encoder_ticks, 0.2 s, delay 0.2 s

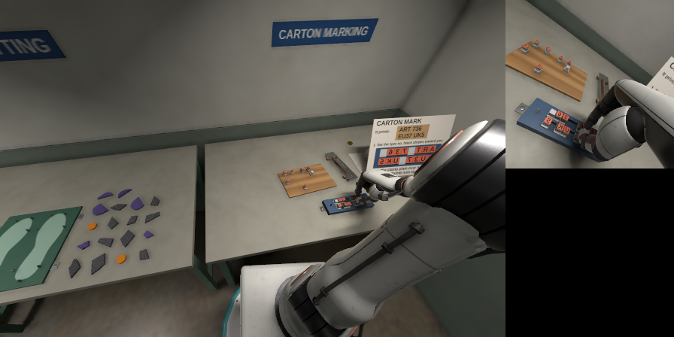R joints 58 11 123 45 47 -116, 424 -332 78, 2 1 -100, 100 5 3, 0, tips 22 50 176, 24 80 178, 9 64 89, -14 61 79, -31 60 72. Torso joints 463. Base. Camera 20 151 729, 67 -3 -74, -5 -100 0
2709,2172,3450,2555,2588,724,0,22,50,176,24,80,178,9,64,89,-14,61,79,-31,60,72,463,0,0,2048

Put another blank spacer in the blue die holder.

2703,2163,3465,2567,2570,725,0,22,59,174,25,71,175,9,64,89,-15,61,80,-30,59,73,463,0,0,2048
